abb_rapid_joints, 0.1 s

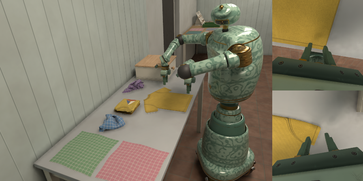R joints 91 53 -105 109 103 -85 107, 447 -258 841, 0 0 -100, -40 -91 0, 44. L joints 85 -3 -106 107 101 -95 116, 288 -74 833, 0 -1 -100, -45 -90 1, 34. Torso joints 302. Base. Camera 612 1351 1558, 5 -90 -43, -100 -1 -9
T_ROB_R: MoveAbsJ [90.7,53.4,-104.8,109.3,102.7,-85.0,106.9], vmax, fine, tool0;
T_ROB_R: g_MoveTo 44.0;
T_ROB_L: MoveAbsJ [85.5,-3.2,-106.2,106.8,101.1,-94.8,115.6], vmax, fine, tool0;
T_ROB_L: g_MoveTo 34.0;
Set_torso [302.2];
Set_base [0.0,0.0,0.0];

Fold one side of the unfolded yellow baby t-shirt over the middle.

T_ROB_R: MoveAbsJ [89.1,53.4,-104.9,108.5,101.0,-83.5,106.7], vmax, fine, tool0;
T_ROB_L: MoveAbsJ [84.7,-7.3,-106.9,105.2,100.7,-94.6,118.1], vmax, fine, tool0;
Set_base [0.1,-0.1,0.0];
